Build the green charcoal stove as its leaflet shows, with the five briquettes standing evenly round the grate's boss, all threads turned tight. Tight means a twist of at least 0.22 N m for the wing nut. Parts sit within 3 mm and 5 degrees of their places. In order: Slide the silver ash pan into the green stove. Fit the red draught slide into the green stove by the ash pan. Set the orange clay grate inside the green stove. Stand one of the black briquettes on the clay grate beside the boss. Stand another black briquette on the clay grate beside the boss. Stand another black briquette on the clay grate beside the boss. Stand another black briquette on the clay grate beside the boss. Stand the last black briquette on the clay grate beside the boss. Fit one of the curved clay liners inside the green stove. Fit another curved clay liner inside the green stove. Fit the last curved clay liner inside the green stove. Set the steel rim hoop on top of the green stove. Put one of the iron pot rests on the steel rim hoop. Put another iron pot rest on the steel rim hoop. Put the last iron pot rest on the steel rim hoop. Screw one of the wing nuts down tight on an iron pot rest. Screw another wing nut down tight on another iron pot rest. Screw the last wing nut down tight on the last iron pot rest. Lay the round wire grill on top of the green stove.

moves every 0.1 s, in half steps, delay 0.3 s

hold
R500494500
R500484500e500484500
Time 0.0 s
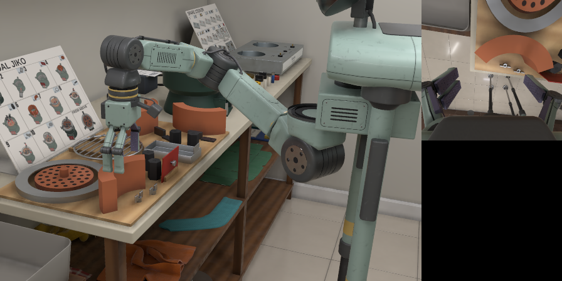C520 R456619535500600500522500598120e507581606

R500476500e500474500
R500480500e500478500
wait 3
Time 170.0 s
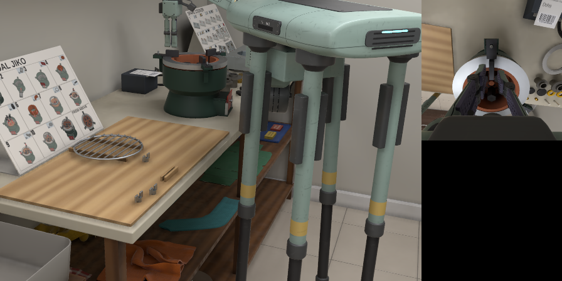C520 R468589749500600500521500598024e548569739

B455498501
B459498500
B473499500
B490499500
hold
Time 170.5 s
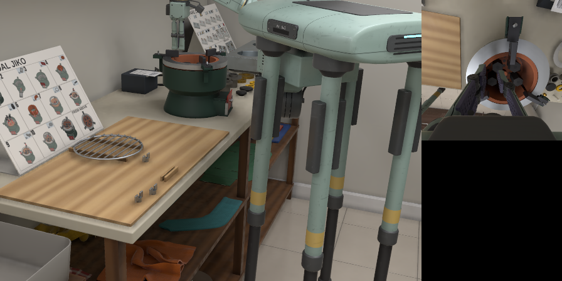C520 R478589732500600500520500598024e557569723

hold
hold
hold
hold
R501502497
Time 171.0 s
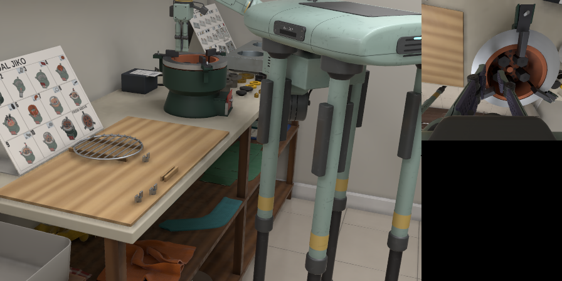C520 R479589730500600500520500598024e559569721

R499504477500494500500
R497506453500488500500
R496512423500482500500
R494516400500478500500e500500500
R494516388500474500500e493496497
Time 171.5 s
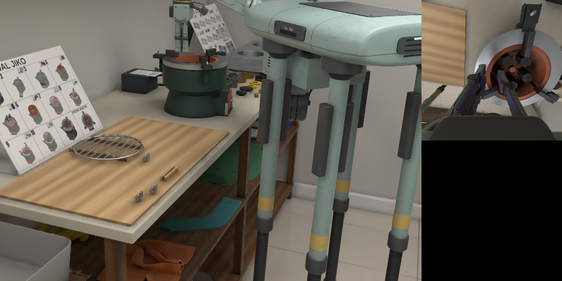C520 R479590723500600500514500599024e559570721

R493518381497472499500e484498499
R493522384497474499500e476500500
R493526384497474499500e469498497
R493526384497472499500
R493528384498472501500
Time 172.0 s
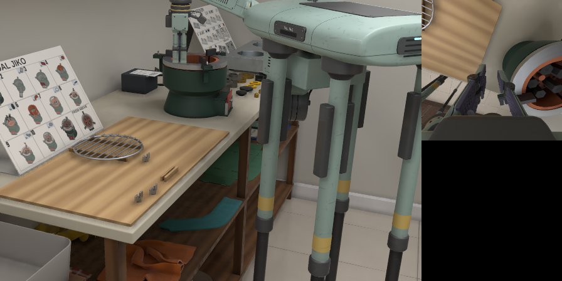C520 R477595695500600500492500600024e556570720

R493530384498472501500
R492528386499474498500e442488482
R493528381499474498500e428494479
R494526385498474501500e412516481
R492528386498472501500
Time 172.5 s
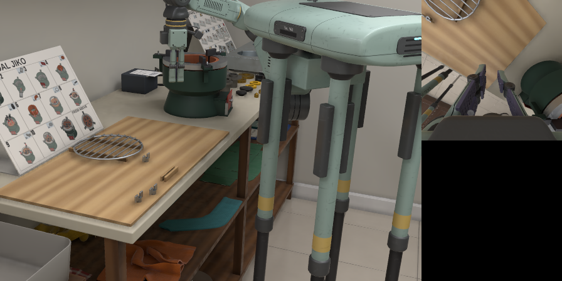C520 R475603663500600500467500594024e543568717

R491528385497472499500
R493528384497474499500e398520454
R494528385498474501500e398522446
R492530386498474501500e412506435
R494528385498474501500e410514426
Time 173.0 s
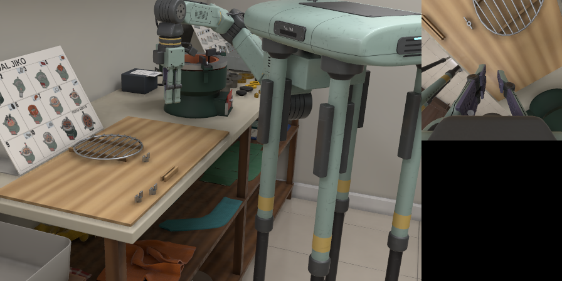C520 R474610631500600500444500583024e517570708

R493528381498472501500e405528415
R491528385498474501500
R491528385498474501500
R492526386498474501500
R493528384498472501500
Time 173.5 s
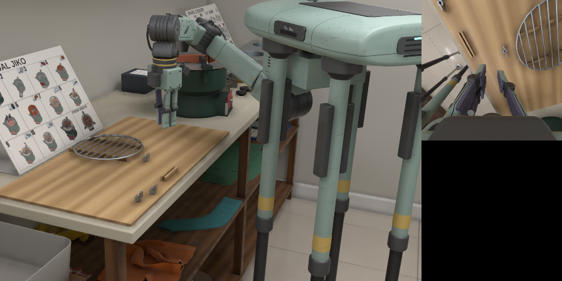C520 R472619596500600500424500565024e492575686

R491528385498472501500e458510396
R491528388498474501500e467510399
R493526398498478501500e476512405
R493520422498482501500e485512428
R493510451498488501500
